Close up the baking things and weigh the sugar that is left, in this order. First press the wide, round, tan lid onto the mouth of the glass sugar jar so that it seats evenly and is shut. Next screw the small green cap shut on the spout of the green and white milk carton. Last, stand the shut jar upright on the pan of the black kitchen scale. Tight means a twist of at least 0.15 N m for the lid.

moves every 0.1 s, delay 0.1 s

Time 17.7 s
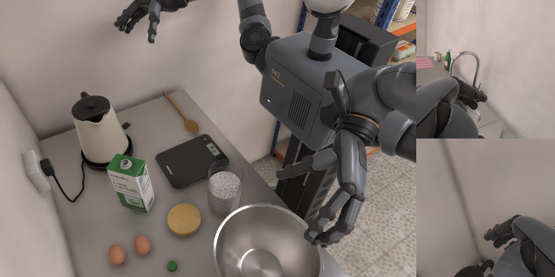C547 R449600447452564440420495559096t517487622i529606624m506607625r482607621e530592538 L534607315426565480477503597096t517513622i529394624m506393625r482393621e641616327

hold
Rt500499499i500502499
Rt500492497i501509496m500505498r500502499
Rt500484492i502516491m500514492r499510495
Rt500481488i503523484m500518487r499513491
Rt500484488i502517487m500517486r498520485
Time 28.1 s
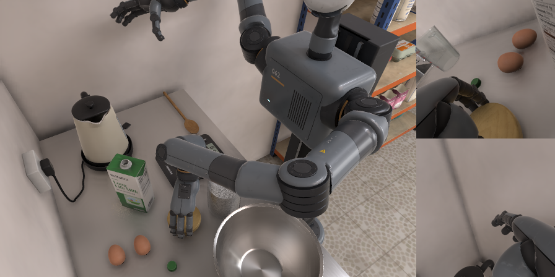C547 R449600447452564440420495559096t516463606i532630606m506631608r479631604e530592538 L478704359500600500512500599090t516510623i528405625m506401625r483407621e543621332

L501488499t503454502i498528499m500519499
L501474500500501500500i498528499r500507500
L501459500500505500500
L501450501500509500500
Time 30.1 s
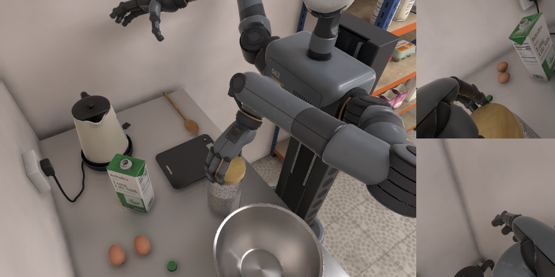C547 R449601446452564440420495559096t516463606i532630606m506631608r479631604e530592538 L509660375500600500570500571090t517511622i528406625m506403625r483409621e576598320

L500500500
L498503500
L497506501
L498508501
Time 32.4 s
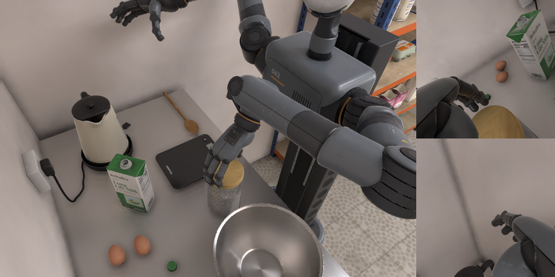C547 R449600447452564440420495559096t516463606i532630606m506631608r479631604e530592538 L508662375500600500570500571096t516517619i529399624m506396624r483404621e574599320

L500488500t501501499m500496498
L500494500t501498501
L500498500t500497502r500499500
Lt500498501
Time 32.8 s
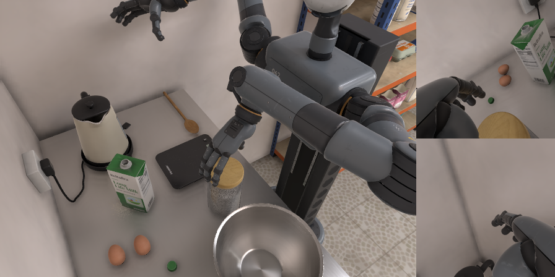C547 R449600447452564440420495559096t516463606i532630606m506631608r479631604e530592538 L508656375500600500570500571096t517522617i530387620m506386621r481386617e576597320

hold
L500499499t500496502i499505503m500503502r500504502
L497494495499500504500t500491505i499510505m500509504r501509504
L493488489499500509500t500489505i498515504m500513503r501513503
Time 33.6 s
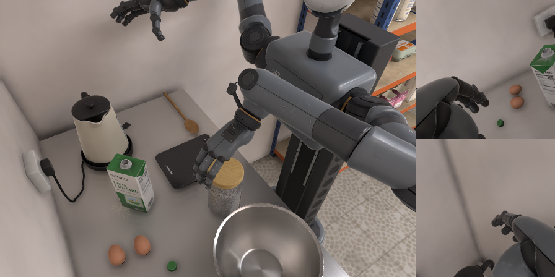C547 R449600447452564440420495559096t516463606i532630606m506631608r479631604e530592538 L500649364481598496569516571083t517504624i528405625m506403625r483404621e585598318

L468501458497499506500t500491499i499510499m500511499r501512500
L468506459498499503500t500491500i499510500m500512500r501511500e502506497
L469512460499500498500t500490500i500504500m500505500r500505500
L470518462501500494500t500496500i500505500m500505500r500504500
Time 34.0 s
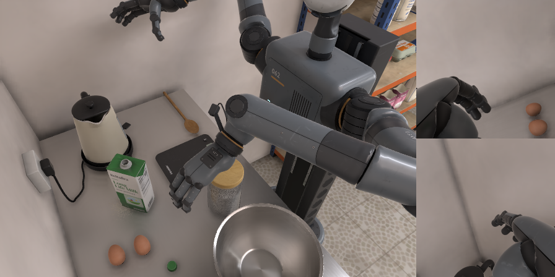C547 R449600447452564440420495559096t516463606i532630606m506631608r479631604e530592538 L486650345475596492567523570057t517492624i527418625m506418624r484419621e588601316

L472525465504500488500t500497500
L474529470505500485500t500497500i500502500
L479526477505500486500t500492500i500504500m500502500
L486519484504500489500t500499500i500501500m500501500
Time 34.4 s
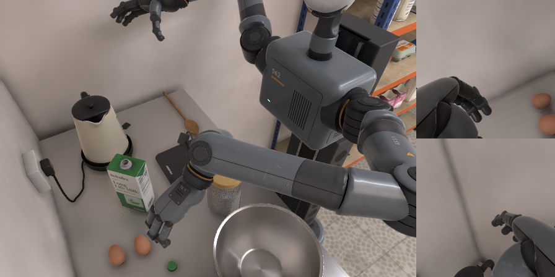C547 R449600446452564440420495559096t516463606i532630606m506631608r479631604e530592538 L475661331493600497570507571048t517486624i526421625m506421624r485421621e580606315

L493509492t499500500i500499500
Lt500502500i500498500
hold
L501500500500500500500
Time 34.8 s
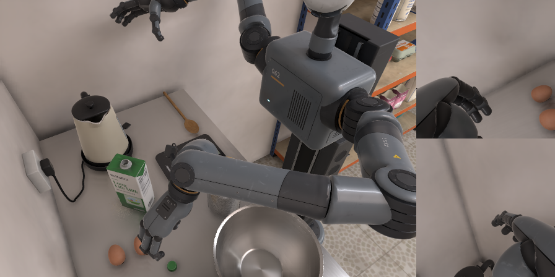C547 R449600447452564440420495559096t516463606i532630606m506631608r479631604e530592538 L473665328500600500570500571046t517485624i526422625m506422624r485421621e574608316

hold
hold
hold
hold
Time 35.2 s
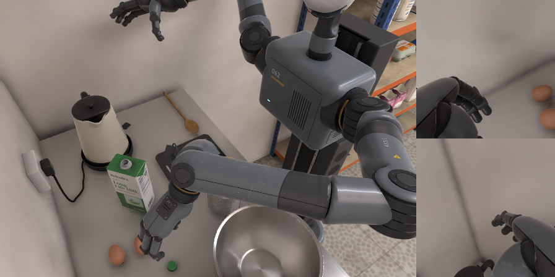C547 R449601446452564440420495559096t516463606i532630606m506631608r479631604e530592538 L473665328500600500570500571047t517485624i526421625m506422624r485421621e574608316

R500500499
R498501497501500501500
R496502495501499502500e498496496
R495502493501499502500e499493495
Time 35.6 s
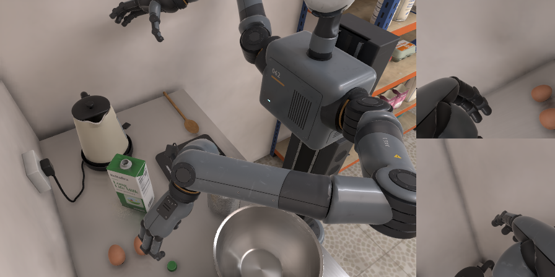C547 R449601446451564441420493559096t516463606i532630606m506631608r479631604e529592538 L473665328500600500570500571047t517485624i526421625m506422624r485421621e574608316

R495503492502499502500e497493494
R495504490502498503500e495493494
R494505488502498503500e493492493
R493506485501497503500e491491491
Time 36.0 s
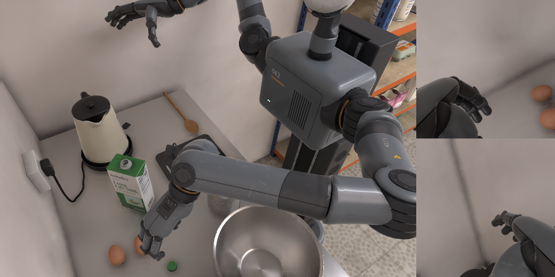C547 R446602442450564441419489557096t516463606i532630606m506631608r479631604e528589536 L473665328500600500570500571047t517485624i526421625m506422624r485421621e574608316

R493508483501496503500e490493491
R493509482502496503500e489493490
R494511481501495502500e488493489
R494512478501494502500e487494489
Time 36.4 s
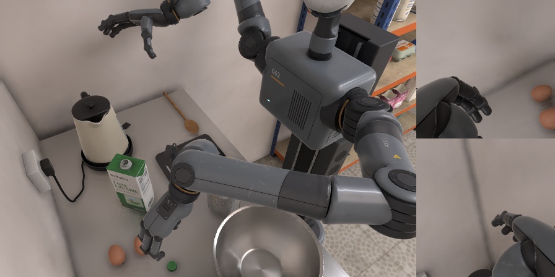C547 R443606434451563440416484552096t516463606i532630606m506631608r479631604e523585532 L473665328500600500570500571047t517485624i526421625m506422624r485421621e574608316

R495514477500494502500e485496489
R496515476499493501500e484497489
R498516476499492501500e483499490
R499517476499492500500e482501490
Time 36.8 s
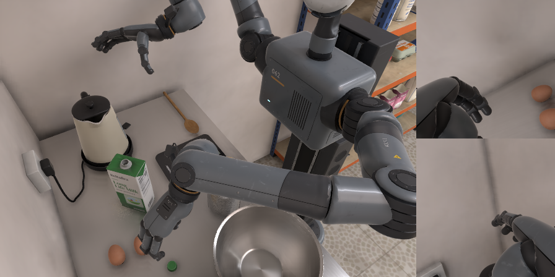C547 R441612424456562436412482544096t517463606i532630606m506631608r479631604e517583527 L473665328500600500570500571047t517485624i526421625m506422624r485421621e574608316

R500517476498492500500e482503491
R500517477497492499500e482504492
R501518478496492498500e482506493
R502517479495493498500e483507493
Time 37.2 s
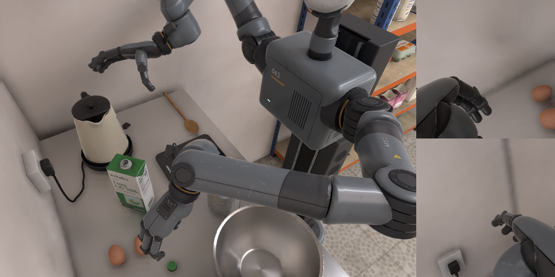C547 R441620413464561429407484533096t517463606i532630606m506631608r479631604e510583522 L473665328500600500570500571047t517485624i526421625m506422624r485421621e574608316

R503516481495493498500e484509494
R503514482495493498500e485510496
R503513484495494497500e486510496
R503513486495495497500e488509497
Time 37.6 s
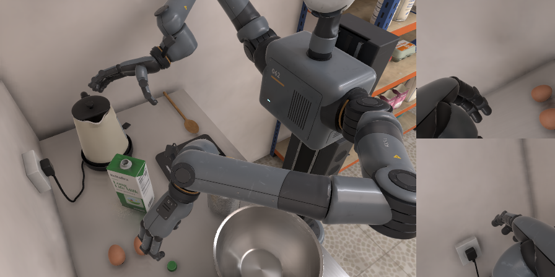C547 R442626404474557422404489525096t517463606i532630606m506631608r479631604e503586519 L473665328500600500570500571047t517485624i526421625m506422624r485421621e574608316

R502511488495495497500e489509498
R502509490495495497500e491509499
R502508492495496497500e492509500
R502508493496497498500e493509500
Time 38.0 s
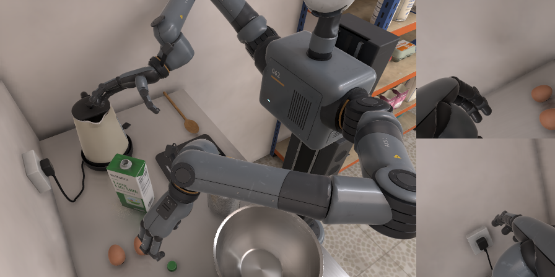C547 R443631399482552416402495518096t517463606i532630606m506631608r479631604e498590518 L473665328500600500570500571047t517485624i526421625m506422624r485421621e574608316

R501506495497498498500e494507499
R500505496497498498500e496506500
R500503496497498499500e497504501
R501503498498499499500e497504500
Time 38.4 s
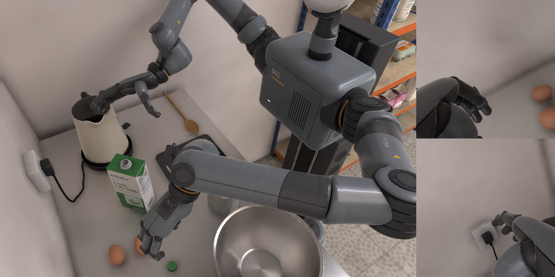C547 R444633397486548413401499515096t517463606i532630606m506631608r479631604e495593518 L473665328500600500570500571047t517485624i526421625m506422624r485421621e574608316

R501502499e498503500
hold
hold
hold
hold
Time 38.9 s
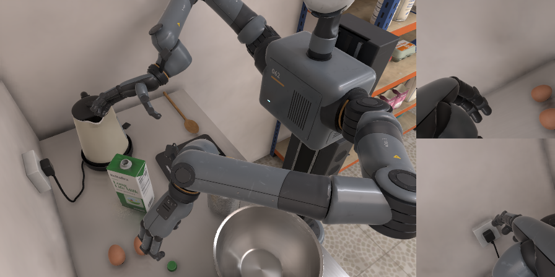C547 R444634396487547413401500515096t517463606i532630606m506631608r479631604e495594518 L473665328500600500570500571047t517485624i526421625m506422624r485421621e574608316

R500501500 L500501500
R500505500e500506500 L500505500e500503501
R500512500e500513501 L500512500e500510501
R500519500e500519501 L500519500e500518500
R499524500e500521500 L500524500e500522500
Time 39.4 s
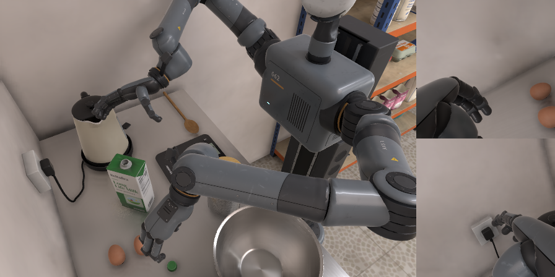C547 R444637396487547413401500515096t517463606i532630606m506631608r479631604e494597518 L473668328500600500570500571047t517485624i526421625m506422624r485421621e574610316

R500528500e499522499 L500528501e499525499
R500524500e500521500 L500524500e499523500
R500521500e500521500 L500521500e500521500
R501520500e500521500 L501520500e500521500
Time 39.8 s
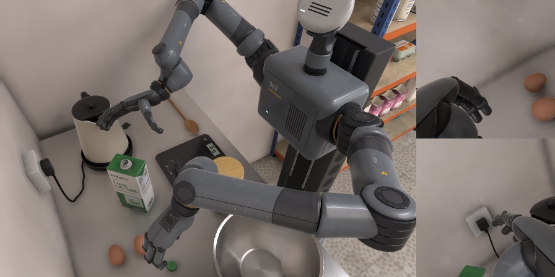C547 R444649396487547413401500515096t517463606i532630606m506631608r479631604e494606517 L473680328500600500570500571047t517485624i526421625m506422624r485421621e574620316

R501520500e500521501 L501520500e500521500
R500522500e500521500 L500521500e500521500
R499521500e500521501 L500520500e500521500
R500519500e501521501 L500520500e500520500
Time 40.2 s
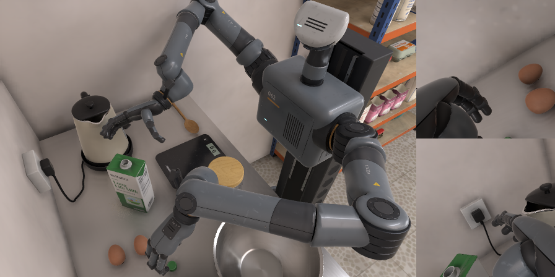C547 R444658396487547413401500515096t517463606i532630606m506631608r479631604e494616517 L473689328500600500570500571047t517485624i526421625m506422624r485421621e574629316

R500520500e501521501 L500521500e500521500
R501521500e500522501 L500521500e500522500
R500518500e501521501 L500517500e500520500
R500512500e501517502 L500511500e501516500
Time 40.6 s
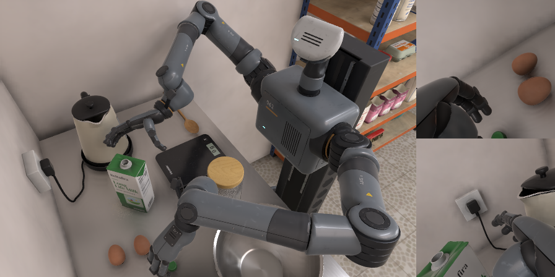C547 R444667396487547413401500515096t517463606i532630606m506631608r479631604e494625517 L473698328500600500570500571047t517485624i526421625m506422624r485421621e574639316

L501505500
hold
hold
hold
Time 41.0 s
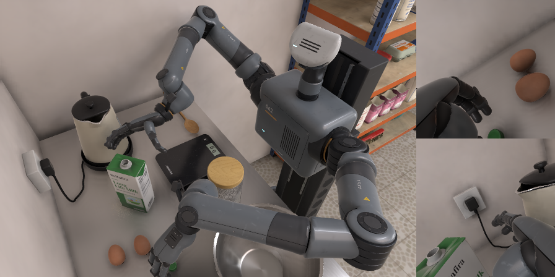C547 R444668396487547413401500515096t517463606i532630606m506631608r479631604e494629518 L473700328500600500570500571047t517485624i526421625m506422624r485421621e575643316

hold
R499504495t500502502i500496503m500497503r500496503 L500503500
R499507489499499500500t500505503i499494505m500495504r501494505 L500506500
R498510483m500495505r501494505 L500509499500499500500
R497512480t500504503i499495504m500495504r501495504 L501511498
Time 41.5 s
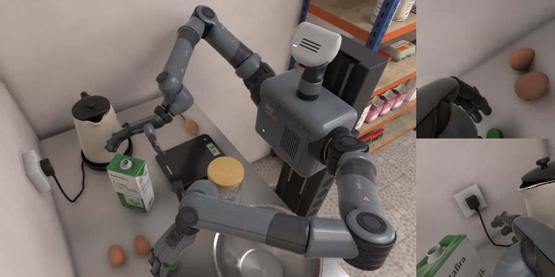C547 R444670394488547412401500514096t517465608i531627609m506629610r480628607e493628515 L473701328500600500570500571047t517485624i526421625m506422624r485421621e574643316

R497513478t500504505i500498502m500498502 L501510498
R497512479t500507505i500496503m500497501 L501507498
R498509482t500500501i500498501m500498501r500499501 L500504500
R498507487t500502502i500498501
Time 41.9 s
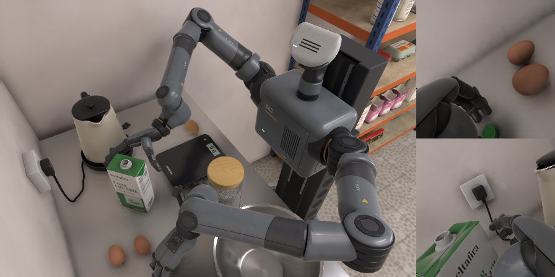C547 R442675385488546412401500513096t517471613i531622613m506624613r480623611e490626504 L473705327500600500569500572047t517485624i526421625m506422624r485421621e574645316

R499504494t500509505i500494503m500497502
R500502499t500500501i500501500m500501500 L500499500
Rt500497498m500501500
Rt500494497m500501500
